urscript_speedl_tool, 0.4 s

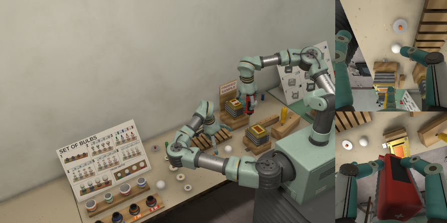R 303 1058 1290, 8 100 -4, 94 -8 -34, 39, tips 0 -23 145, 25 14 146, -27 15 145. L 114 1184 1180, 19 98 9, -82 11 56, 121, tips 0 27 146, 71 -41 147, -83 -48 140. Base. Camera 1344, -7 63 77, 99 12 0

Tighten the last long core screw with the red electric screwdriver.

speedl(in_tool([0.000, 0.000, 0.000, 0.00, 0.00, 0.00]), a=5) # right
rq_move(213) # right
set_thumb([0.000, 0.000, 0.000]) # right
set_index([-0.002, -0.002, -0.002]) # right
set_middle([0.000, 0.000, 0.000]) # right
speedl(in_tool([0.000, 0.000, 0.000, 0.00, 0.00, 0.00]), a=5) # left
rq_move(39) # left
set_thumb([0.000, 0.000, 0.000]) # left
set_index([0.000, 0.000, 0.000]) # left
set_middle([0.000, 0.000, 0.000]) # left
set_base([0.000, 0.000, 0.000])
